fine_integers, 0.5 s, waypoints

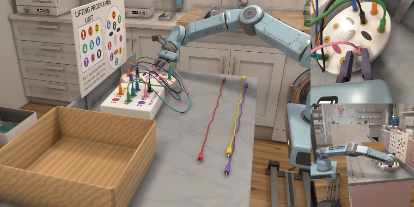R 743 -167 66, 41 70 -58, 87 -50 1, 20. Base. Camera 342 1142 554, 26 -86 -44, -96 -29 0
74289,-16717,6620,-21193,-12290,-10972,1990,0,0,0

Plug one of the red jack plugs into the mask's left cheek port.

68013,-20550,16175,-23373,-16127,-5487,1990,0,-4,0
